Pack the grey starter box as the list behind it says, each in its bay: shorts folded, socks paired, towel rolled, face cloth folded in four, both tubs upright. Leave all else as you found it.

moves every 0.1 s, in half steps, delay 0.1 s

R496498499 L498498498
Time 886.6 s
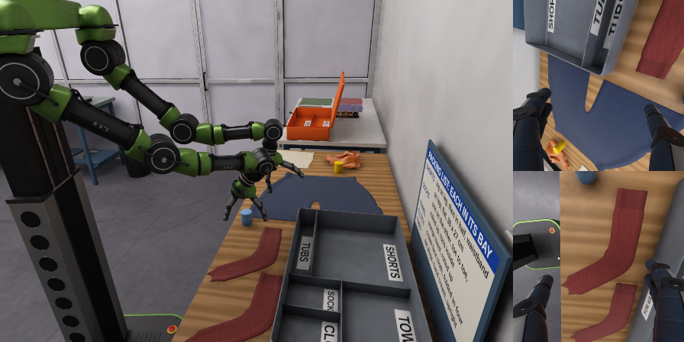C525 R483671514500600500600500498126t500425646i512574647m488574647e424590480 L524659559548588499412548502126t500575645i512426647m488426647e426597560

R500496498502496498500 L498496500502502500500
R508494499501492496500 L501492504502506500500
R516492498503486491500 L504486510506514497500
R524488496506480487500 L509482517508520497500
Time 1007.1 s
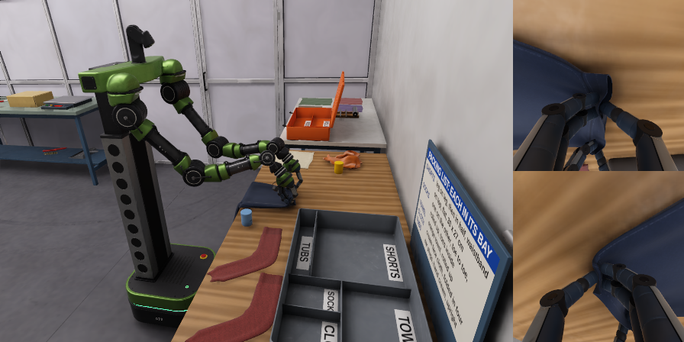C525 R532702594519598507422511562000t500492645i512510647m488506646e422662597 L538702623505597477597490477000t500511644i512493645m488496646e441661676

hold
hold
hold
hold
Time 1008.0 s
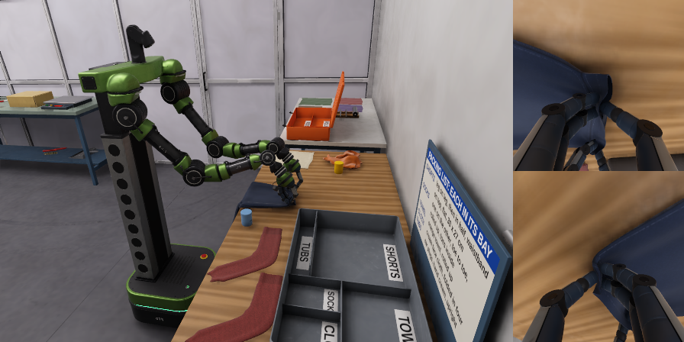C525 R533702594519598507422511562000t500492645i512510647m488506646e425661596 L540702623505597477597490477000t500511644i512493645m488496646e444661675

B531500500
B537500499
B542499499
B546499500
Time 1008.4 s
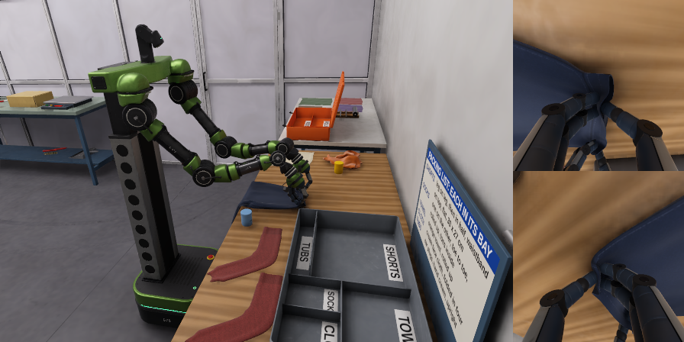C525 R548702590519598507422511562000t500492645i512510647m488506646e440661592 L555702619505597477597490477000t500511644i512493645m488496646e460661672

B549500500
B551500499
B552499499
B552499500
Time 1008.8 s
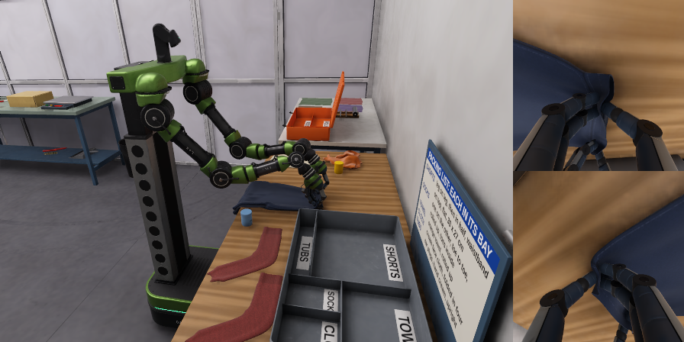C525 R569702585519598507422511562000t500492645i512510647m488506646e462661587 L576702614505597477597490477000t500511644i512493645m488496646e481661666

B550500500
B547500500
B543500500
B538500500
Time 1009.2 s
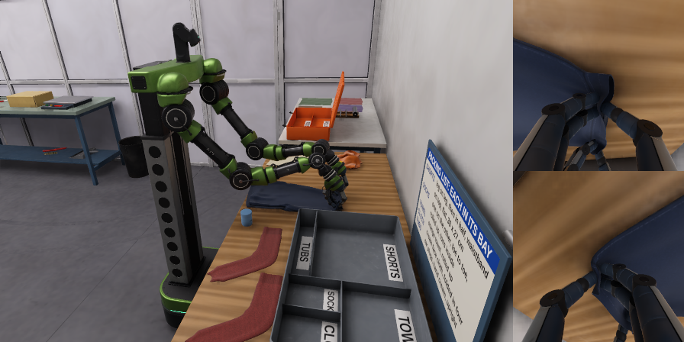C525 R590702580519598507422510562000t500492645i512510647m488506646e482662582 L597702609505597477597490477000t500511644i512493645m488496646e501661662

B532500499
B526499499
B519499500
B510500500
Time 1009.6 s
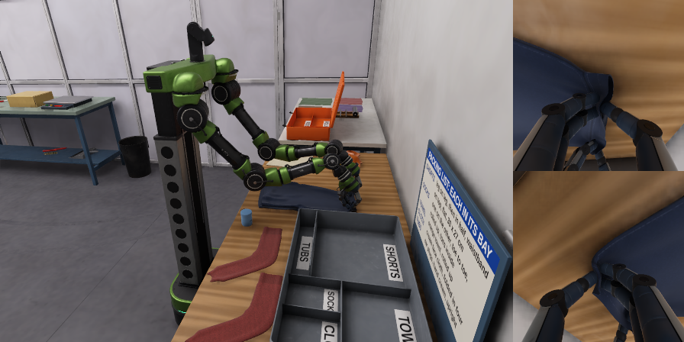C525 R603702577519598507422510562000t500492645i512510647m488506646e493662579 L610702606504597477597490477000t500511644i512493645m488496646e513661659

hold
hold
L496496503
hold
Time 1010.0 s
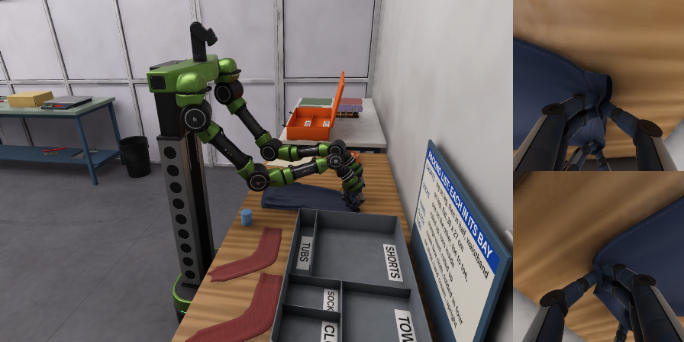C525 R604702577519598507422511562000t500492645i512510647m488506646e494662579 L611702605505597477597490477000t500511644i512493645m488496646e513661659

hold
hold
hold
hold
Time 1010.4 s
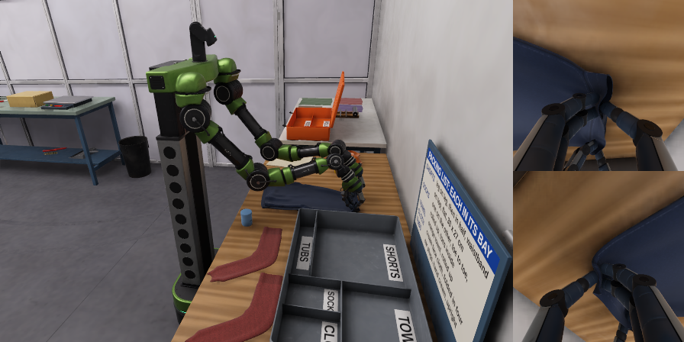C525 R604702577519598507422510562000t500492645i512510647m488506646e494662579 L611702605504597477597490477000t500511644i512493645m488496646e514661659

hold
hold
hold
R494488501 L494488501
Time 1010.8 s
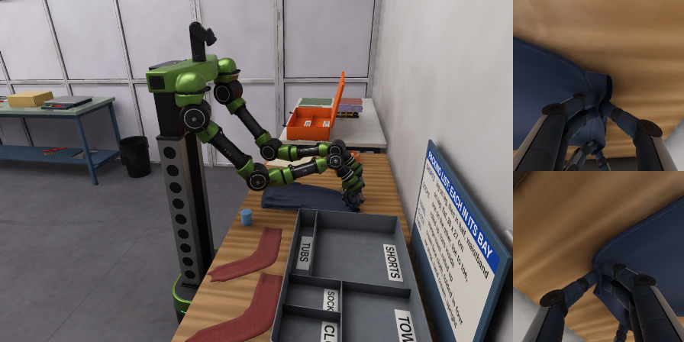C525 R604702577519598507422511562000t500492645i512510647m488506646e494662579 L611702605505597477597490477000t500511644i512493645m488496646e514661659

R486478502500500498500 L486476504
R479462505 L479462507498500498500
R473452506499498496500 L471450509
R469440507 L467440509495498497500
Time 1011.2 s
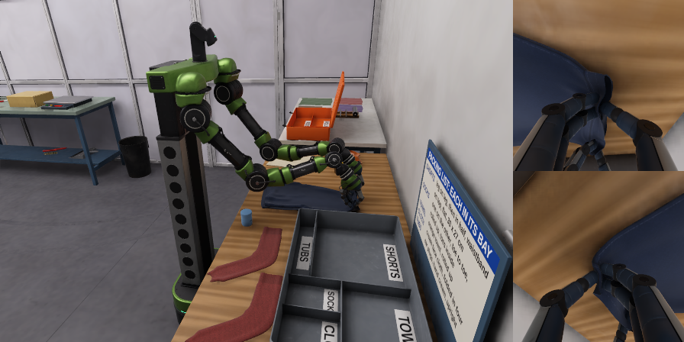C525 R602698577520598507422511562000t500492645i512510647m488506646e492663580 L609698606505597477597489477000t500511644i512493645m488496646e512663660

R465434508499498496500 L463434510
R461432508501498496500 L461432512495498497500
R459432508 L459430512
R455436509499498496500 L454434513495500497500
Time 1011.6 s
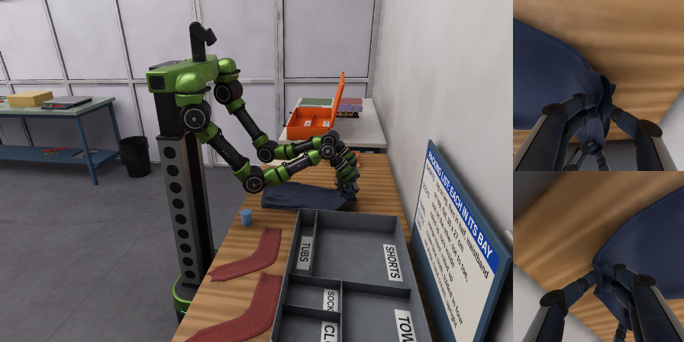C525 R596687579523597508422514561000t500492645i512510647m488506646e488666580 L603687608507596474597487478000t500511644i512493645m488496646e508666661

R451440512499500496500 L448438514
R445444513499500494500 L444442517495500497500
R441446513499500494500 L442444517497500496500
R440448516 L440446517497500494500
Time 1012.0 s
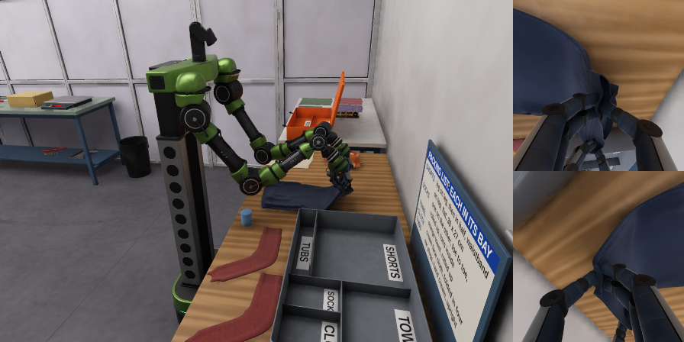C525 R588676581526596508422516561000t500492645i512510647m488506646e484669581 L594676610510595472596484478000t500511644i512493645m488496646e504669663

R440450516497498496500 L438448516497500494500
R443454513497498496500 L442452515495502497500
R449458510497500494500 L446456515496502499500
R459466508499500496500 L457464513498502498500
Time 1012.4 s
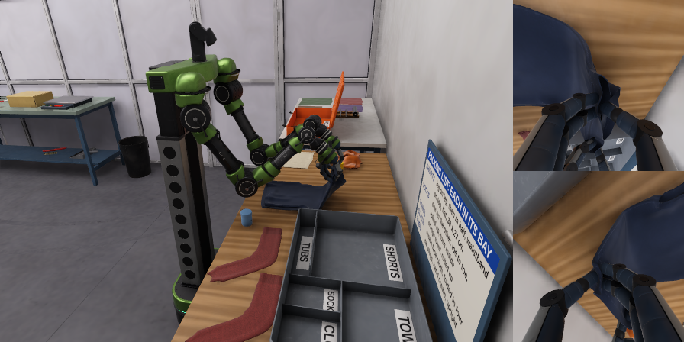C525 R577668583529595507422519560000t500492646i512510647m488506646e479671582 L584668612512594470596480478000t500511644i512493645m488496646e499671664

R469474507 L467472509500500498500
R480486503 L479484505
hold
hold
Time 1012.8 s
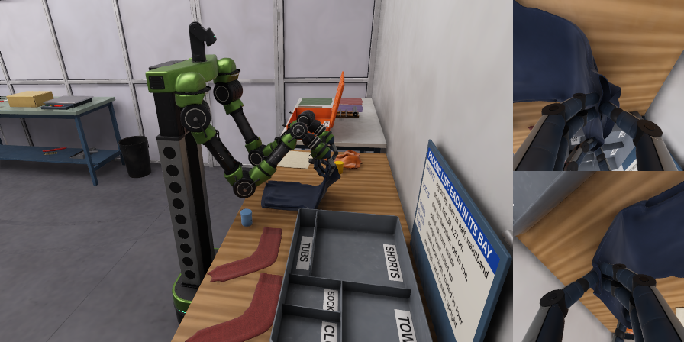C525 R572664585531595507423521560000t500492646i512510647m488506646e478672582 L579664614513594469595479478000t500511644i512493645m488496646e498672664

hold
hold
hold
B499500500
R500498500 B490500500
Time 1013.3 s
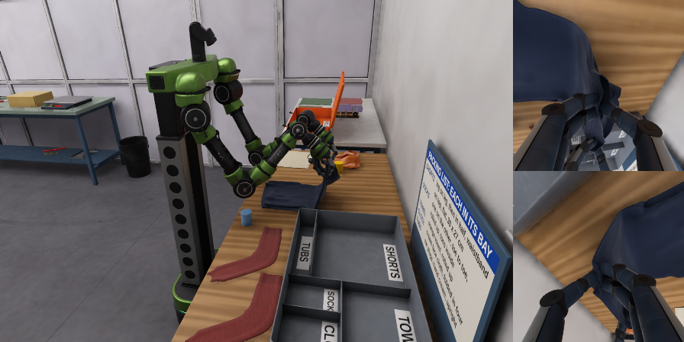C525 R572664585530595507423520560000t500492646i512510647m488506646e478672582 L579664614513594469595480478000t500511644i512493645m488496646e497672664

B476500500
R492494501 B461500500
B450500500
B445500501
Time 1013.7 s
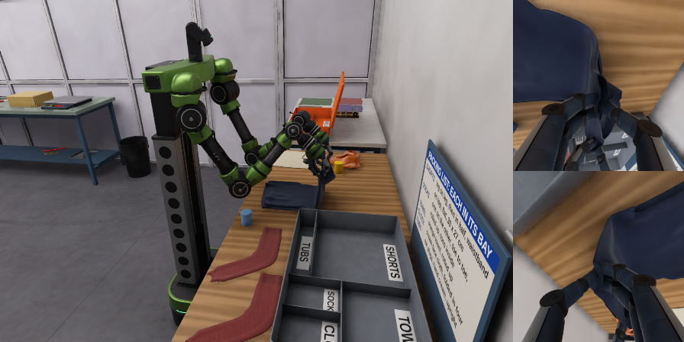C525 R561664587530595507423520560000t500492646i512510647m488506646e463672586 L568664616513594469595480478000t500511644i512493645m488496646e482672668

B446500501
B452500500
B464500500
B479500500
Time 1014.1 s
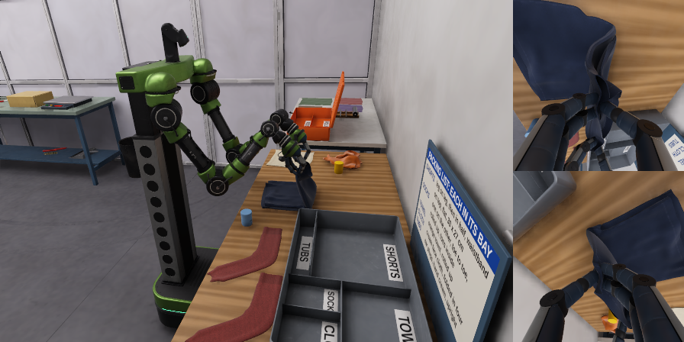C525 R538663593531595507423521560000t500492646i512510647m488506646e443671591 L544663622513594469595479478000t500511644i512493645m488496646e462672673

hold
hold
hold
hold
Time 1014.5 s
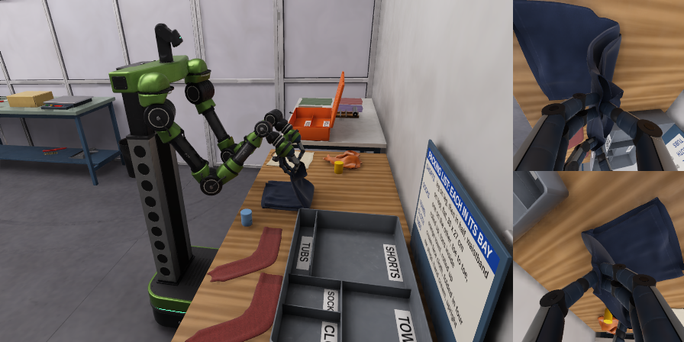C525 R536664593530595507422520560000t500492645i512510647m488506646e441671591 L543664622513594469596480478000t500511644i512493645m488496646e461672673

hold
hold
hold
hold
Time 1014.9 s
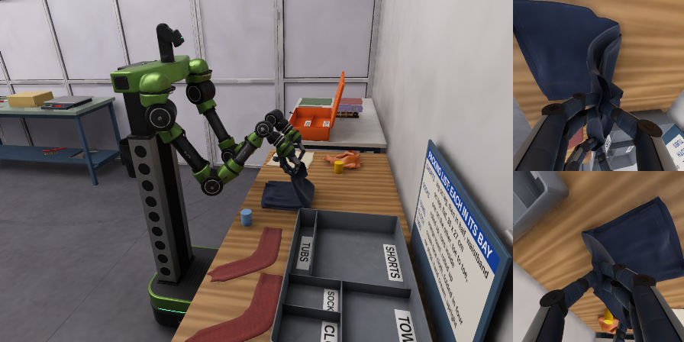C525 R535663593530595507423520560000t500492645i512510647m488506646e441672591 L542663622513594469595479478000t500511644i512493645m488496646e460672673

hold
hold
hold
R490504502498500498500 L490504502500500498500
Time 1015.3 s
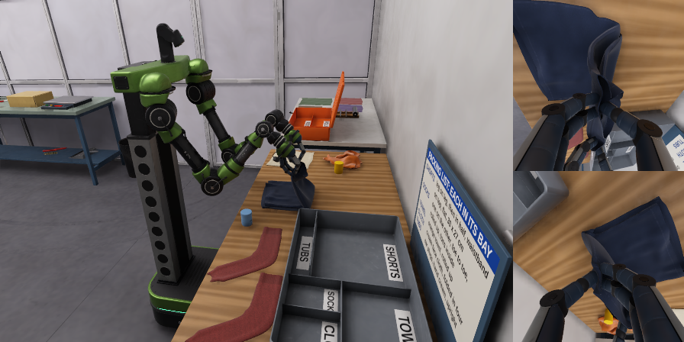C525 R536664593530595507423520560000t500492645i512510647m488506646e441672591 L542664622513594469595480478000t500511644i512493645m488496646e461672673

R485512504495498497500 L485512504501500494500
R475522506493496493500 L475522506501500492500
R467530509493496491500 L467530509500498488500
R461538510490496489500 L461536510500498486500
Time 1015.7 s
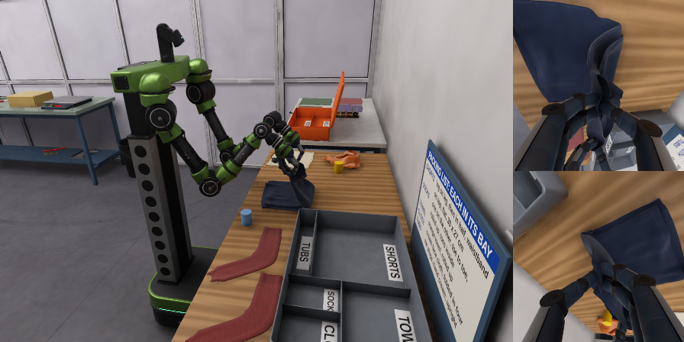C525 R533666594533594505422524558000t500492646i512510647m488506646e435675591 L540666623516594469595476478000t500511644i512493645m488496646e454675675

R457542511490494489500 L457540511501498484500
R455544511488494488500 L455544513501498484500
R455546511488494488500 L455544513501498482500
R455548511488494488500 L457546511501498482500
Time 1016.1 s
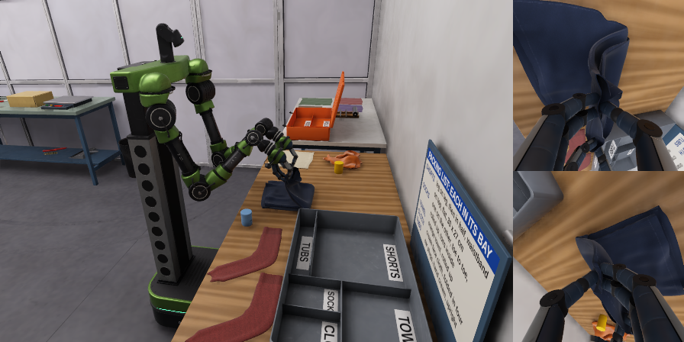C525 R526674596539592500422533554000t500492645i512510647m488506646e420679590 L533674625526592470592467479000t500511644i512493645m488496646e440680682

R457550509488494486500 L457546511501498482500
R459550508488494486500 L461550510499498480500
R463552508489494483500 L463552510499498480500
R465556508489494483500 L465554510499498480500
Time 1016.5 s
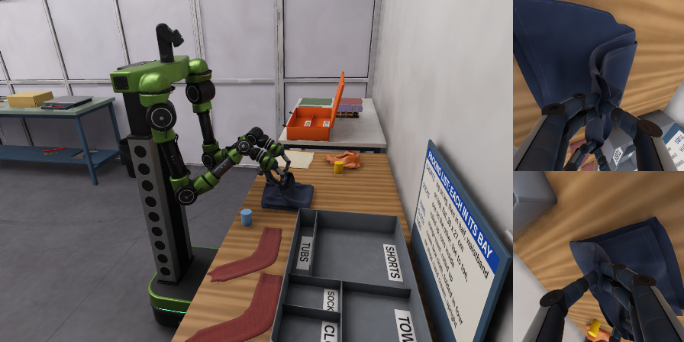C525 R519683598547588495424543548000t500492646i512510647m488506646e405682587 L526683626537588471588457480000t500511644i512493645m488496646e425682691

R466558505489494481500 L467556509499498478500
R468558505489494481500 L469558509497498478500
R471556507489494481500 L471556509497498478500
R471554507489494483500 L471552509497500480500
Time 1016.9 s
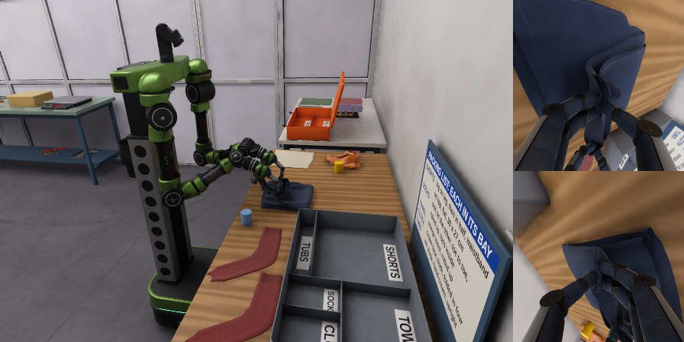C525 R514692599557582492428554542000t500492646i512510647m488506646e391682582 L520692628548582470582446482000t500511644i512493645m488496646e413681700

R472550504490494485500 L473548508499500482500
R478540503492494487500 L479540507500500484500
R484530502495496491500 L485530504498498488500
R490518502497498494500 L490518504
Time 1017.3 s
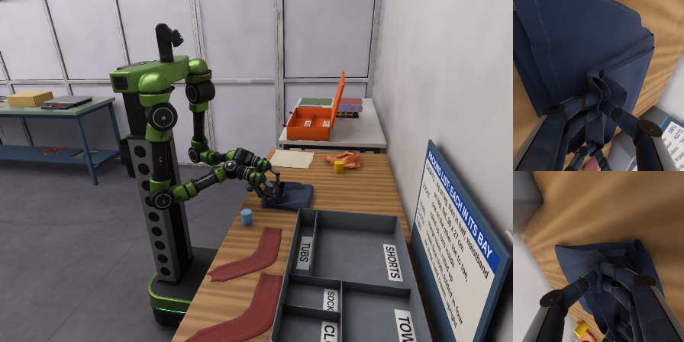C525 R510700600564576490431563536000t500492645i512510647m488506646e383680578 L516700629557577469576437482000t500511644i512494645m488496646e407680707

hold
hold
hold
hold
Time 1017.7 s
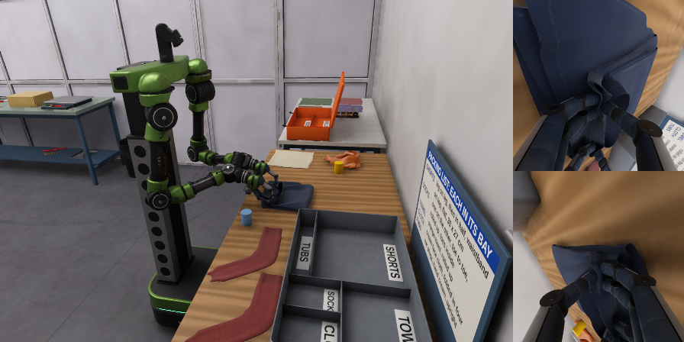C525 R509702600565575490432564535000t500492645i512510647m488506646e382680577 L515702629558575469575436483000t500511644i512494645m488496646e407679707

R498500498500500502500t500525485 L498498500500500502500t500479489i500515493m500518491
R496498499503502504500t500517490i500486493m500488494 L496498501503500504500t500486493i500509496m500510494
R494496499503502506500t500501497i500499497m500502498 L494496503503500506500t500498499i500497500m500497499
R494496499503502508500t500490500i500507500m500512501 L494496503501500508500t500507502i500489502m500487501
R494496499503500508500t500488501i500509500m500513501 L494496503501500508500t500509502i500488502m500486501
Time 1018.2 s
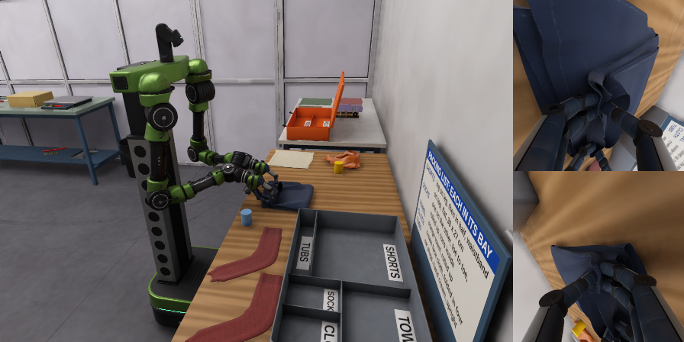C525 R508702600564577491431562537001t500491644i512511646m488507645e382680578 L515702629556577470576438482002t500511644i512492645m488493646e407679707

R494496501503500506500t500488501i500509500m500513501 L494496501501500508500t500510502i500488502m500487501
R496496501503500504500t500494500i500504500m500506500 Lt500505500i500495500m500494500
Rt500499500m500501500 Lt500501500i500499500m500499500
R498498500m500499500 L498498500
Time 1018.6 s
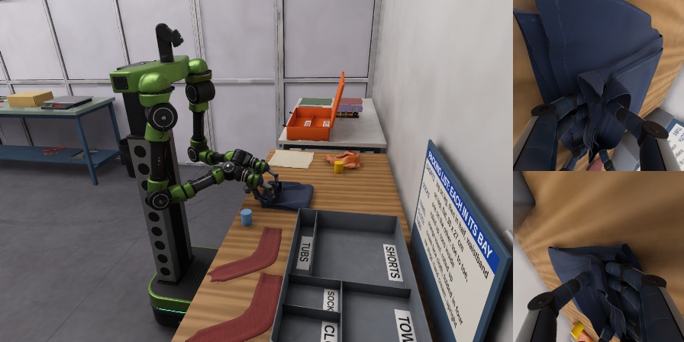C525 R507701600561579492429559538023t500479645i512519646m488520646e382680578 L514701629553579470579441482023t500521646i512480647m488480647e407680707

Rt500505499i500497499m500497499
Rt500508497i500494498m500494498
Rt500508497i500494498m500494498
Ri500496499m500496499
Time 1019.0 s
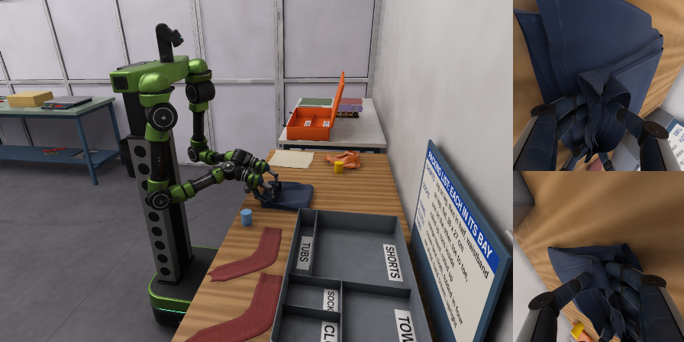C525 R507701600561579492429559538014t500485644i512516645m488516645e382680578 L514701629553579470579441482022t500520646i512481647m488481647e407680707

Rt500501500i500499500m500499500
Rt500498501i500501501m500501501
Rt500497502i500502501 Lt500504500i500496500m500496500
R494498501501500504500t500493502i500506501m500506501 L494498501501500504500t500512500i500488500m500488500
R488498502503500508500t500484502i500514501m500514501 L490498502501500508500t500516500i500483500m500484500
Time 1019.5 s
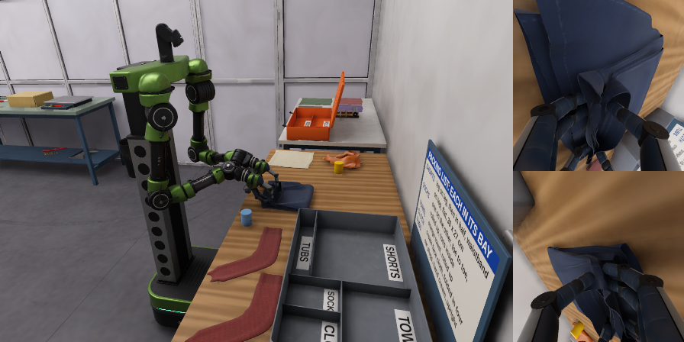C525 R507701600560579492428558538014t500484644i512516646m488516646e382680578 L514701629552580470579442482029t500524646i512478647m488478647e407680707

R482498503506500513500t500480501i500519501m500519501 L483498505504500514500t500513500
R478498503509500517500t500483501i500516501m500516501 L477498506505500519500i500492500m500492500
R473498506511500521500t500490500i500510500m500510500 L471496507506500523500
R467496507512500522500 L467496509506500525500
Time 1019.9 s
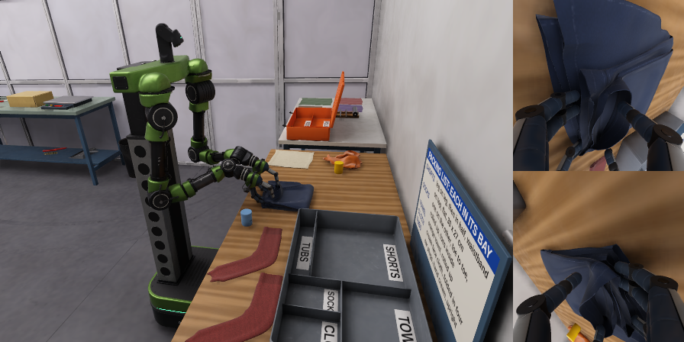C525 R504701601552585496423549541052t500465646i512534647m488534647e383680578 L510701630544586472585451481054t500536646i512465647m488465647e408680706

R459492508514500522500 L455492513506500527500
R452486505512500524500 L450486516506500527500
R458472501510500523500 L463468520506496525500
R471456494507500521500 L484450525507494521500
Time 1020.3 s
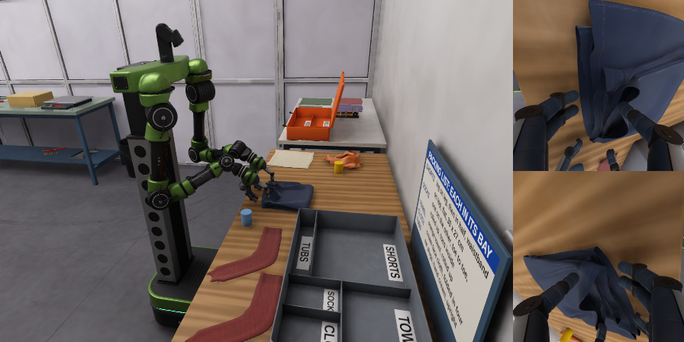C525 R496699602540592502417535544055t500463645i512535647m488536647e382680579 L502699633529592476592466480055t500536646i512464647m488464647e409680705

R490440487505502519500 L506436525507490517500
R507430483500502516500 L520430525506490513500
R517426479498502514500 L528428526506488511500
R521426479498502514500 L532428525506488511500
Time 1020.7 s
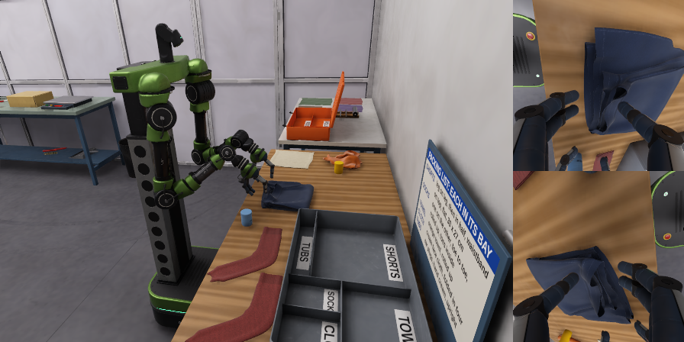C525 R496688599530595504414525545055t500463645i512535647m488536647e392682583 L505687638522596481596475485055t500536646i512464647m488464647e417682697

R531434477498502514500 L542436522508488511500
R545444477498502514500 L555446518510488511500
R559456477496502515500 L567458514510488511500
R565464478496502513500 L573466513509488509500
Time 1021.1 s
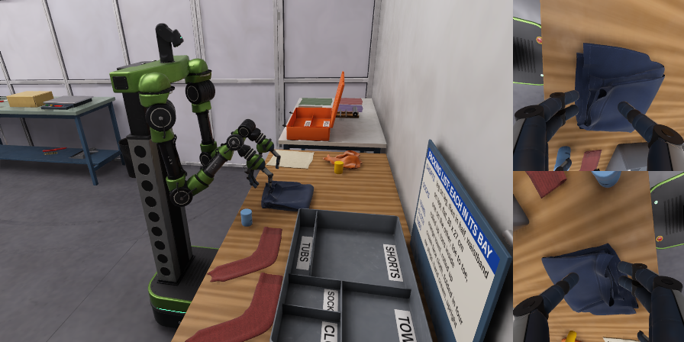C525 R503678595521598502413518546055t500463645i512535647m488536647e411681587 L514677641517598487598482491055t500536646i512464647m488464647e432681687

R570468479496500513500 L575470511509488509500
R570470479496500513500 L575470511509488509500
R570468479496502513500 L575468511509488509500
R568470479498502512500 L575470511509490509500
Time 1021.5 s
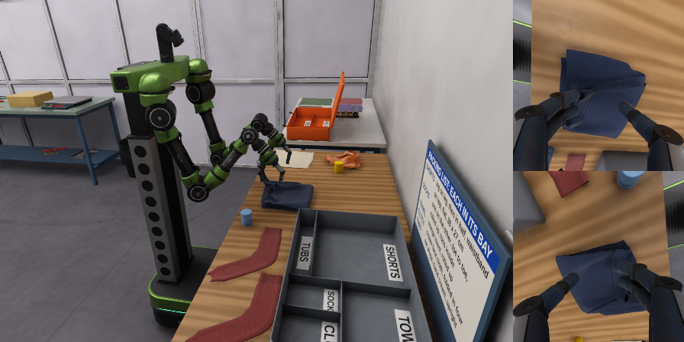C525 R516673591513599500412512546055t500463645i512535647m488536647e429677590 L528672643511599493599488497055t500536646i512464647m488464647e448677678

R564470480498502510500 L570472509509490509500
R558474483498500510500 L564474508509490507500
R546478485497500509500 L550478506507492505500
R533484489 L535484507505494503500
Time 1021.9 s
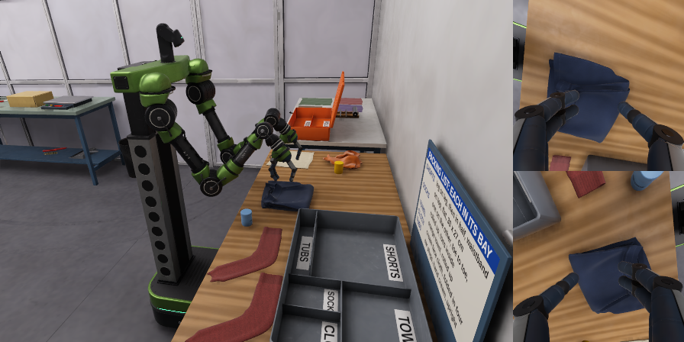C525 R527668588506600498412506546055t500463645i512535647m488536647e443671590 L540668645507600499600494503055t500536646i512464647m488464647e461672673

R517490493 L519490503
R506494497
R500496500
L498498500500500500500
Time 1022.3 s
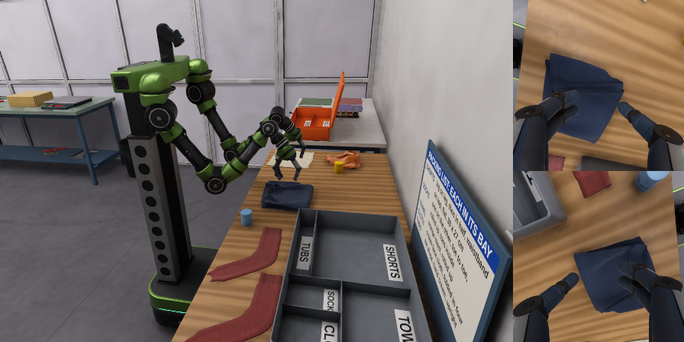C525 R529667587505600498411505546055t500463645i512535647m488536647e446669590 L542667645506600500600494504055t500536646i512464647m488464647e464670673

hold
R500500500t500504500i500496500m500496500 L500500500t500496500i500504500m500504500
R504506499500500502500t500505500i500495500m500495500 L506506497t500496499i500503499m500503499
R510516500t500501500i500499500m500499500 L511514492500502502500t500488497i500509498m500509498
